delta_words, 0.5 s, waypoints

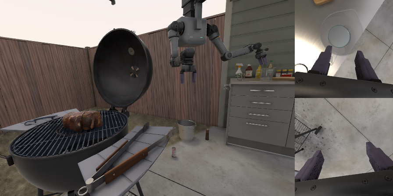R 309 89 948, 0 100 0, 94 0 33, 94. L 1314 -23 1437, 34 93 -12, -15 -8 -99, 52. Base. Camera 1085, -1 21 98, 100 6 0

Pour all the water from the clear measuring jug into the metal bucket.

R right 0 L right 76 down 4 away 48 tipaway 2 cw 15 tipleft 4
